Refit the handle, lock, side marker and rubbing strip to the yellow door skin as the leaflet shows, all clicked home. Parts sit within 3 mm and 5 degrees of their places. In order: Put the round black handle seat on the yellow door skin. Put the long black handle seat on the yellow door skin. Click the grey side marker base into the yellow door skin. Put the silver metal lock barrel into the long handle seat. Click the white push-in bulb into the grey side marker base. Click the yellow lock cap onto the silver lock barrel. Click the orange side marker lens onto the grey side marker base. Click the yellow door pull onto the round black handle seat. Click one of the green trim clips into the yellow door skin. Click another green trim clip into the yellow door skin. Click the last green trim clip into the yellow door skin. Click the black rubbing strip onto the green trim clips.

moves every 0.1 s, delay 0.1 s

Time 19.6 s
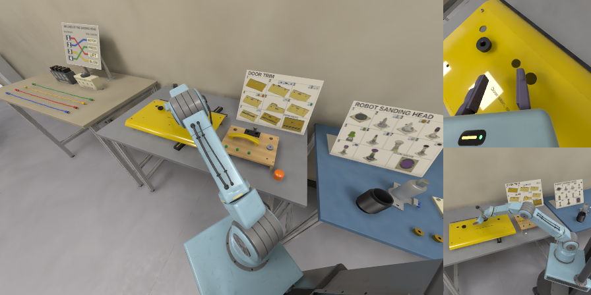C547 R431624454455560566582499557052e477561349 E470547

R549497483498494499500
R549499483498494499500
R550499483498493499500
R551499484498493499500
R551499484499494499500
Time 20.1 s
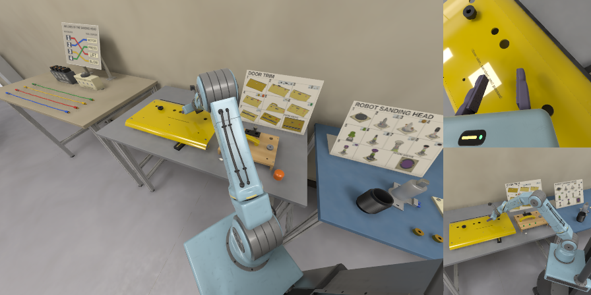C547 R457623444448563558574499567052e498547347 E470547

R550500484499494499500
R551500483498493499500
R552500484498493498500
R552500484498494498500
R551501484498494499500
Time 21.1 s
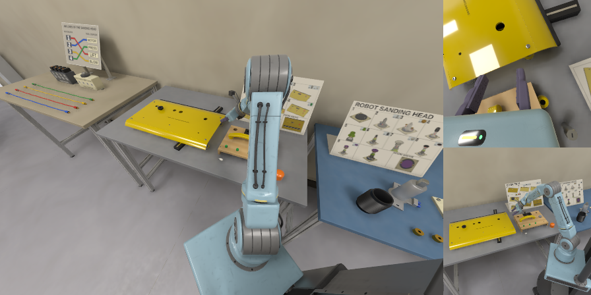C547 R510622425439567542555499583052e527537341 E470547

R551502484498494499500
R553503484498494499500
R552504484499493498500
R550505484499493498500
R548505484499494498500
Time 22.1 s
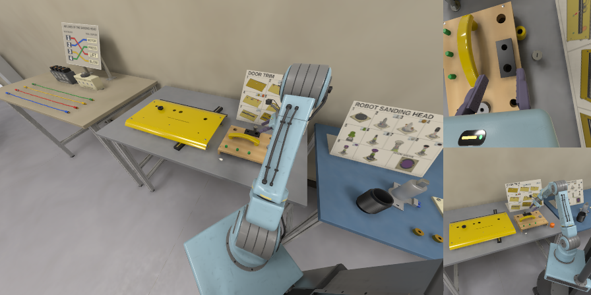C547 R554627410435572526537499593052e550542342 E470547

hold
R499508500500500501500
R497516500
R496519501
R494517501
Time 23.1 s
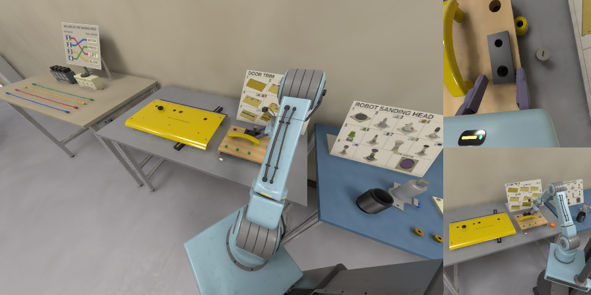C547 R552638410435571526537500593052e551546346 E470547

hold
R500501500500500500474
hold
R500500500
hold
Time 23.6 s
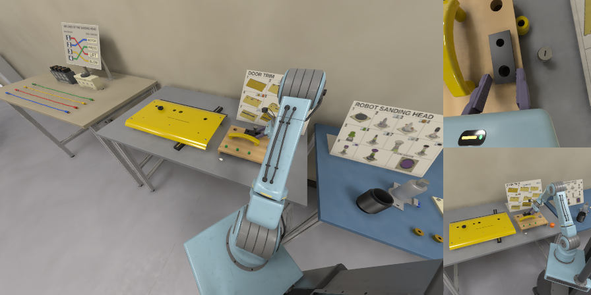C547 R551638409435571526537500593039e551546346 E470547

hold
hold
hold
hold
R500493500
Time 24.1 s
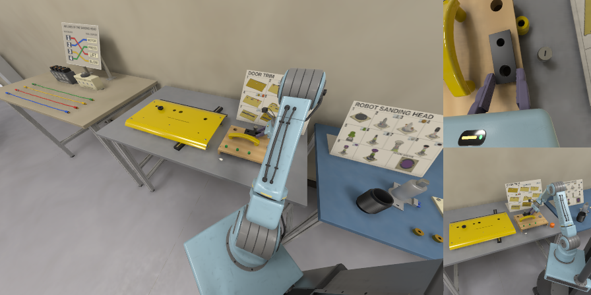C547 R551638409435571526537500593037e551546346 E470547

R498486501
R486484504500502500500
R471485509500503501500
R458487512500504500500
R453489513500505500500
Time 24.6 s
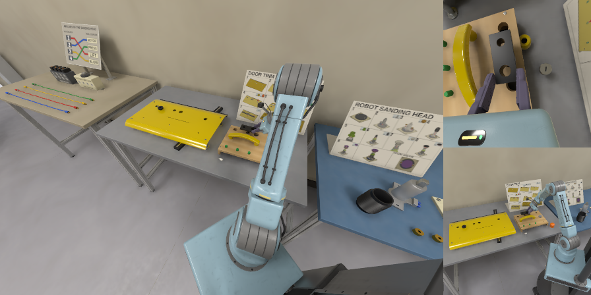C547 R543631412435571528540500592037e546543344 E470547

R450491513500505500500
R450492514500505500500
R450493514500505500500
R450494514500505500500
R450494514500505500500
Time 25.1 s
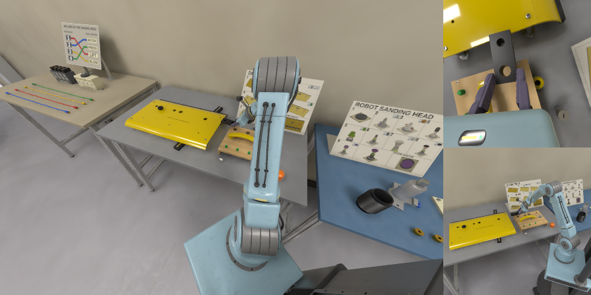C547 R516627420438571534548500588037e531538342 E470547

R450495514500505501500
R450495514500505500500
R450496515500505500500
R450496514501505500500
R450496514501505500500
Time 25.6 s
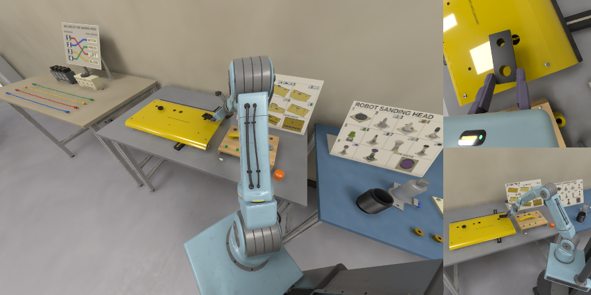C547 R489624428442571539556500583037e516538342 E470547

R450496514500505500500
R451497515500505500500
R450497515501505500500
R449497515501505500500
R450498515500505500500
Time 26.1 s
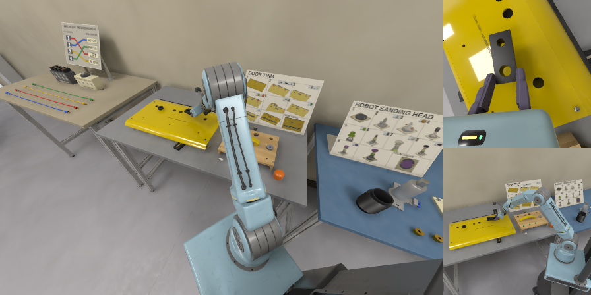C547 R461622436446571545564500577037e500543343 E470547

R451499514500505500500
R451499514501505500500
R450500515501505500500
R452502515500504500500
R456503513500504500500
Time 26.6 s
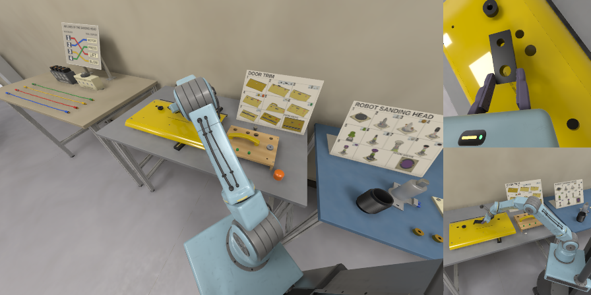C547 R434622443450571549570500571037e481553345 E470547

R467505510500504500500
R478507507
R489505505501501501500
hold
hold
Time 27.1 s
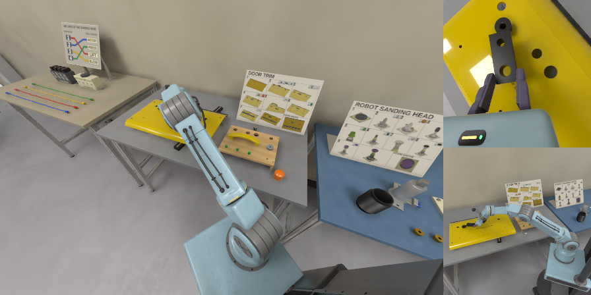C547 R421625447452571552573500568037e469564346 E470547

hold
hold
hold
R500509500500500499500
R499517501
R497518503500500499500
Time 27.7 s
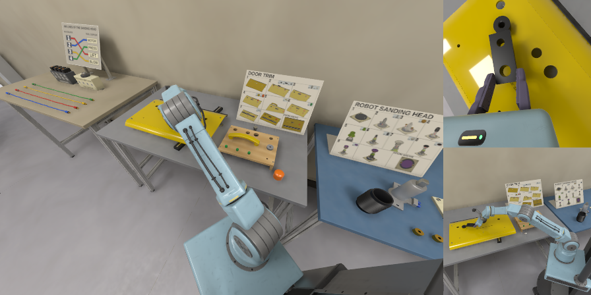C547 R421627447453571552573499568037e469564347 E470547

R497511505
R495505505
R495502506
R493500507
R492499509
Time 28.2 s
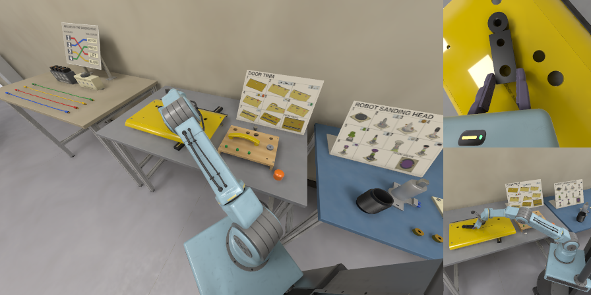C547 R419631450453572552573499568037e467570349 E470547

R491500510
R490500511
R490500511
R490500511
R492500511
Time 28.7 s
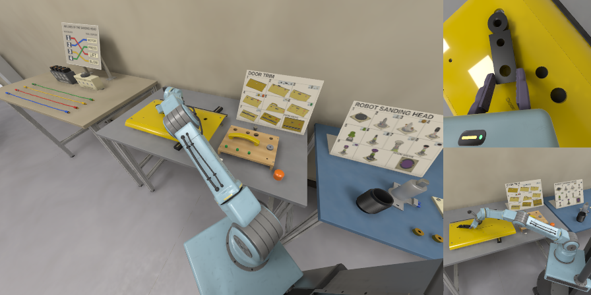C547 R413631456453572552573499568037e465579353 E470547

R493500509
R495500506
R496500504
R497500504
R497500504
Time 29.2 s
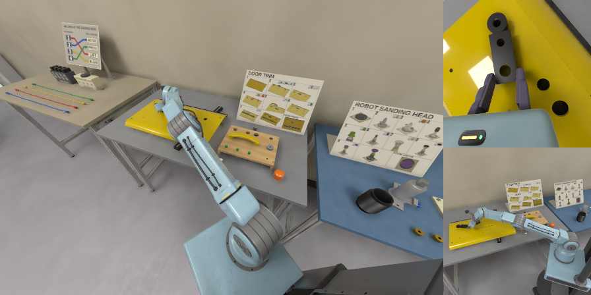C547 R410631459453572552573499568037e465587357 E470547

R496500504
R497499504
R498500502
R500500501
hold
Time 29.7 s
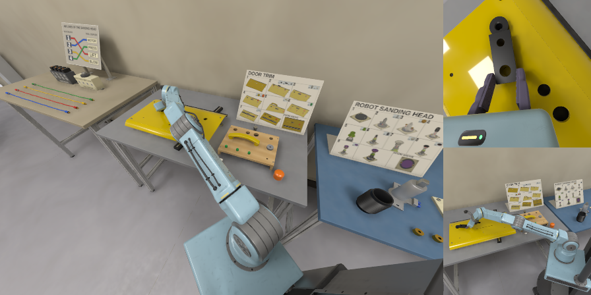C547 R409632461453572552573499568037e466592360 E470547

hold
hold
R504493497500499500500
R509487494500498500500
R520485494500493500500
R529488496500487500500
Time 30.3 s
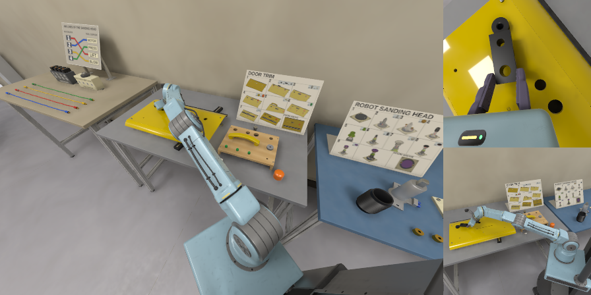C547 R411628459452571551571499570037e466587358 E470547

R536490499500484500500
R536493500499482500500
R535500503499482500500
R534503505500483501500
R526509503500486501500
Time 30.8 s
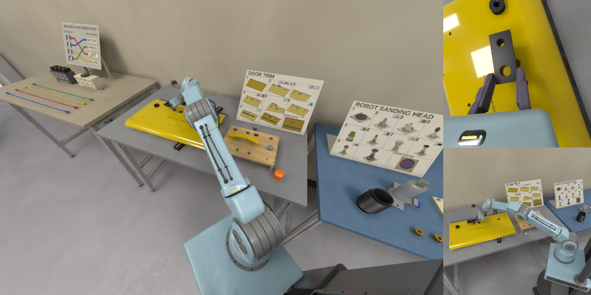C547 R430625460439571534547499588037e481578363 E470547

R517512502499491500500
R508509501500495500500
R503504501500498500500
hold
hold
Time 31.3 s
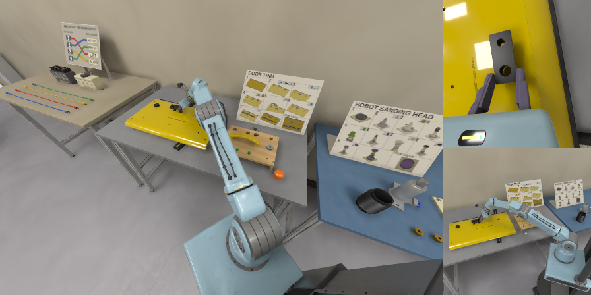C547 R436629460435571526536499593037e488581368 E470547

R501504500500501500500
R501509500500501499500
R500510500
R500509500
R500508500
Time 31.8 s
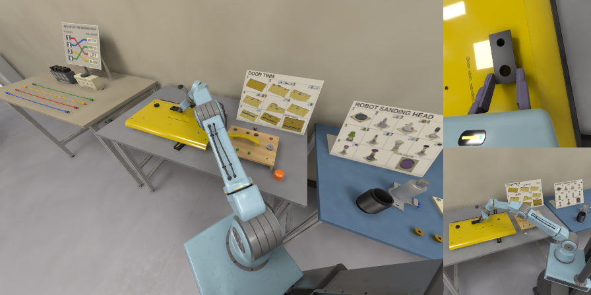C547 R437632460436572526537499593037e488582368 E470547

R500507500
hold
hold
hold
R501500500500501500511
hold
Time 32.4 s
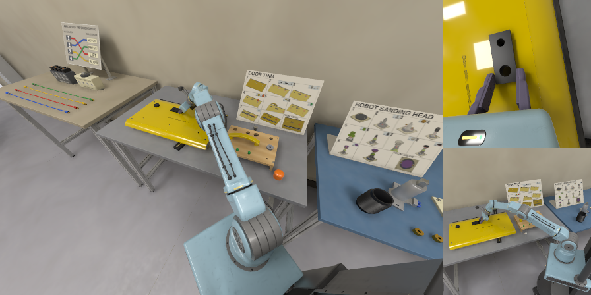C547 R437634460436572526537499593037e488583369 E470547

R500500500500500500500
hold
R500500501
R501500503
R503496503
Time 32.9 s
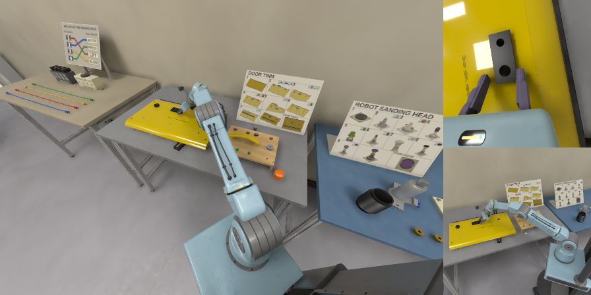C547 R437634461436572526537499593048e488583369 E470547

R505490500
R513484493
R526484485499500498500
R538485478499500497500
R542490475499500497500
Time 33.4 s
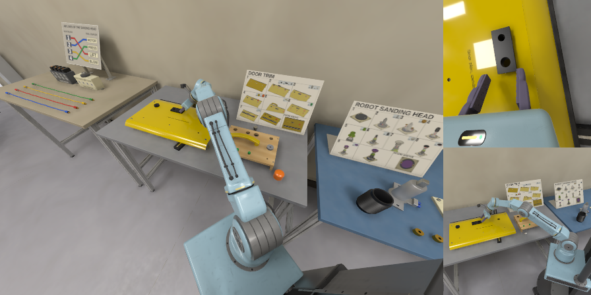C547 R443629458436573526537499593048e491575366 E470547

R544492473498500497500
R545493473498500497500
R545494473498500496500
R544495473498499496500
R545496473498499496500
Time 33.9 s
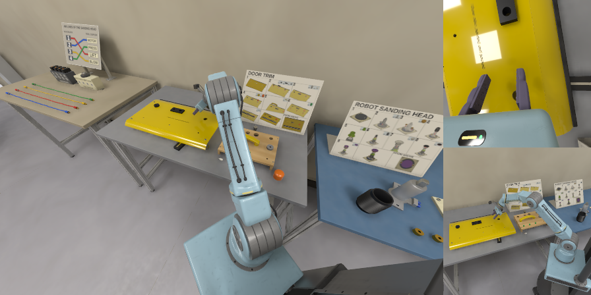C547 R467624444440576525538499593048e501554356 E470547

R546496473498500497500
R546496473498500497500
R546496473498500496500
R546497473498500496500
R546498473499500496500
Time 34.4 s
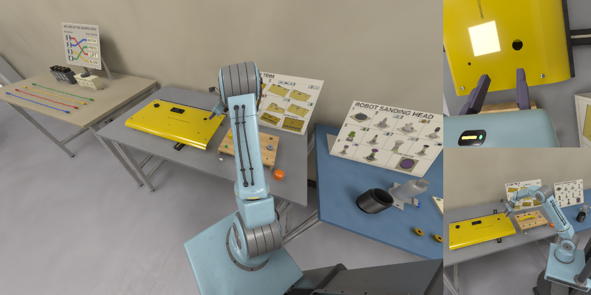C547 R491622430445580523537499593048e511542346 E470547

R546498474499500496500
R545498474498500497500
R546498473498500497500
R546499473498500496500
R545500473498500496500
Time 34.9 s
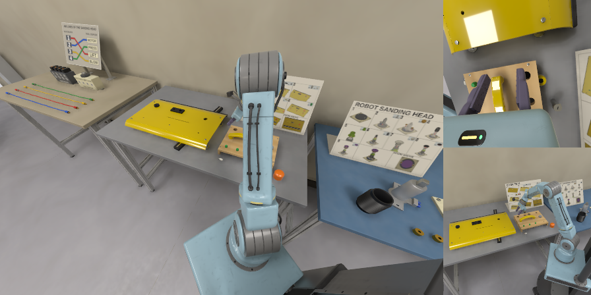C547 R516620415450584521537499593048e521535337 E470547

R545500474498500496500
R545500474498500496500
R546501473498500497500
R545503473498500497500
R545504473498500496500
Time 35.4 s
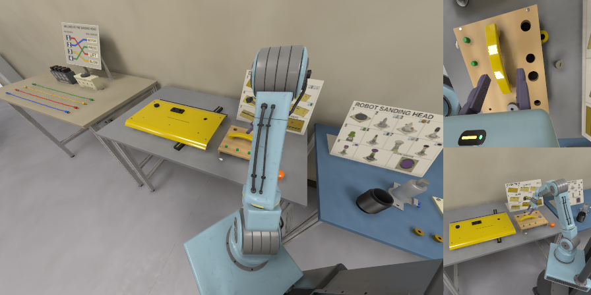C547 R540620400456588519537499593048e529531331 E470547

R543506474499500496500
R541508476499500497500
R533512480499500498500
R521515487499500498500
R511512493
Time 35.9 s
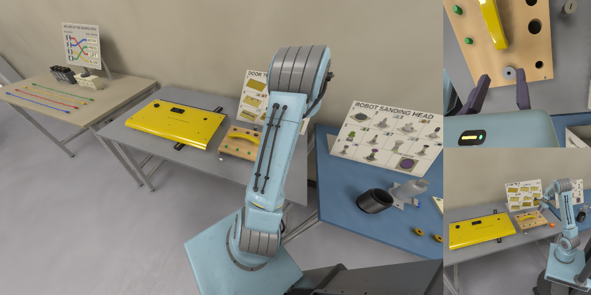C547 R562624387461590517537499593048e537530329 E470547

R504506498
hold
hold
R500500500
R499506499499500500500
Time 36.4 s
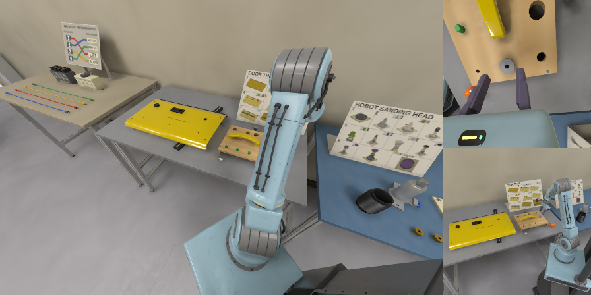C547 R565627385462591516537499593048e539531330 E470547

R497517499
R495525499499500501500
R496524500
R497516500500500500500
R497508498
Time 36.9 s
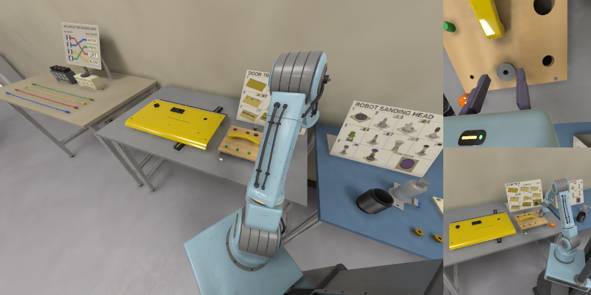C547 R563636385461591515537501593048e540534335 E470547

hold
hold
R500500500500500500474
hold
hold
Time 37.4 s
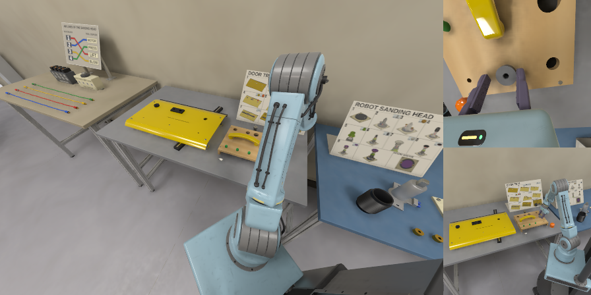C547 R563638384461591515537500593047e540535335 E470547

hold
hold
hold
hold
hold
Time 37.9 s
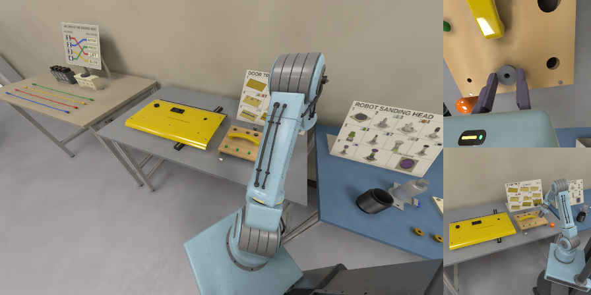C547 R563638384461591515537500593033e540535335 E470547

R500496500
R500491500
R500488500
R498486501
R491476506
R481467512
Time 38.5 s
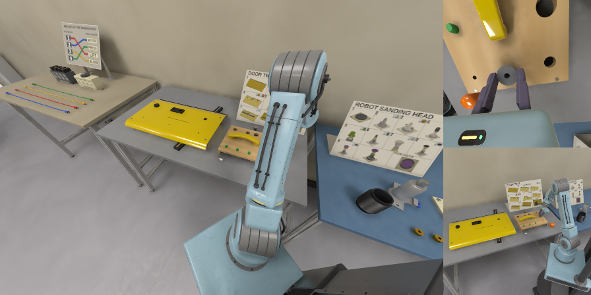C547 R562633384461591515537500593033e539533333 E470547

R470470520
R461478526
R455486529
R454490530
R454494531
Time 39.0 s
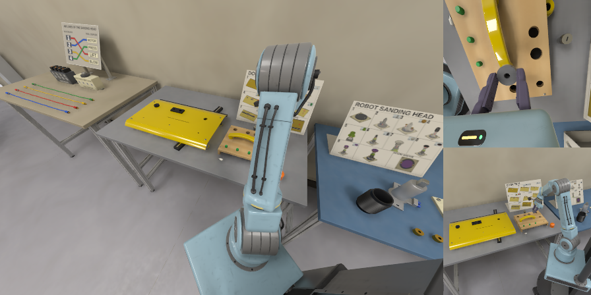C547 R545620395461591515537501593033e529530329 E470547

R454497530
R454499530
R454500530
R455502529
R455503530
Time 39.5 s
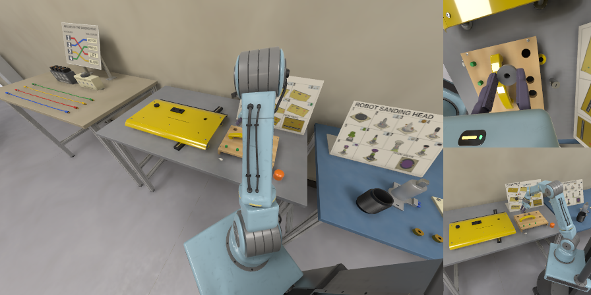C547 R520618412461591515537501593033e518534335 E470547

R454504531
R454506530
R454507530
R455509529
R457510528
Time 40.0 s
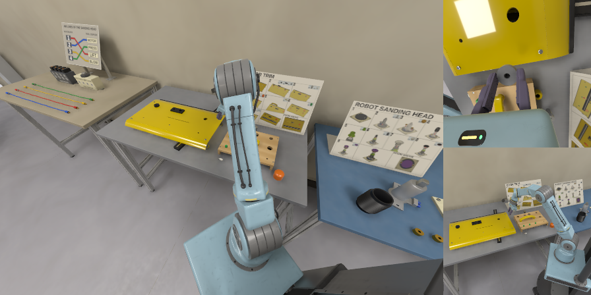C547 R495621428461591515537501593033e507543346 E470547

R461512526
R470513521
R480512514
R491507507
R497503502
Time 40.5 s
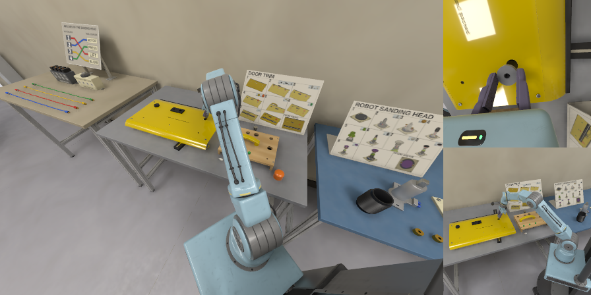C547 R477627441462591515537500593033e497555355 E470547

hold
hold
R501505500
R501510501
R501511501
